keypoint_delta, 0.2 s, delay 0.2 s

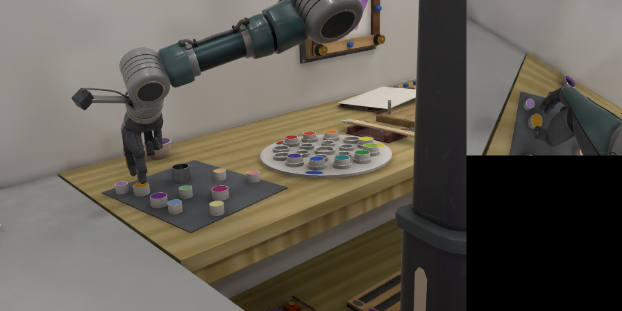R -204 324 934, 0 100 0, -34 0 94, 33, tips 15 23 124, 23 70 125, 7 70 125, -10 40 66, -21 39 59. Base. Camera 372, -2 31 95, 100 7 0

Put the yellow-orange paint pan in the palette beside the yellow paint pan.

R500503500499500504501500495t500500500i500501501m500500500r500500499l500500500 B500500500
